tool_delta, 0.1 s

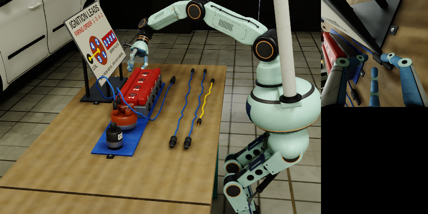R -159 723 2044, -28 67 -69, 26 74 62, 35, tips 0 -25 146, 22 13 147, -22 13 147. Base. Camera 770, -1 42 91, 100 3 0

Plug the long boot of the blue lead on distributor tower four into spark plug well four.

R501507517500500500500t500500500i500500500m500500499
